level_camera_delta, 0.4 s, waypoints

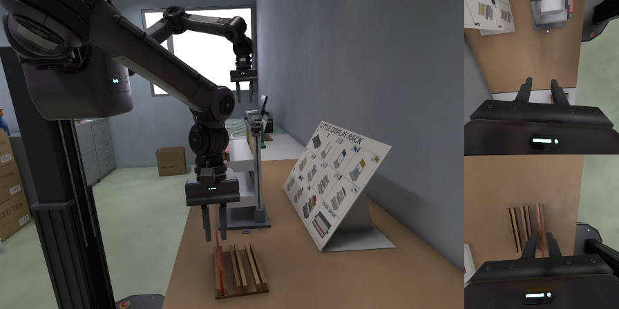R -50 314 493, 2 98 -18, -99 0 -11, 22. L 52 66 1112, 1 100 0, -99 1 16, 39. Base. Camera 416, -1 26 96, 100 5 0

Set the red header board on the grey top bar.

R503545498501499501500 L500500500 B500500500
